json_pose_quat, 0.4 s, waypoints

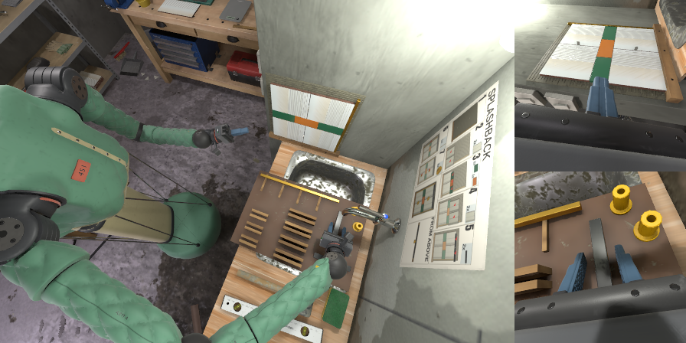R 981 -276 43, 37 65 -67, 87 -49 0, 44. L 657 170 194, 98 -6 17, 17 16 -97, 0. Base. Camera 735 -379 1053, -5 38 -93, 99 -12 -10
{"right": {"position": [0.981, -0.276, 0.043], "rotation": [0.207, -0.789, -0.458, -0.352], "gripper": 0.044}, "left": {"position": [0.657, 0.170, 0.194], "rotation": [0.568, -0.400, 0.507, -0.510], "gripper": 0.000}, "base": [0.000, 0.000, 0.000]}

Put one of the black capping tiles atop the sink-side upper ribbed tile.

{"right": {"position": [0.981, -0.274, 0.040], "rotation": [0.207, -0.789, -0.458, -0.354]}, "left": {"position": [0.657, 0.170, 0.195], "rotation": [0.568, -0.399, 0.507, -0.511]}}
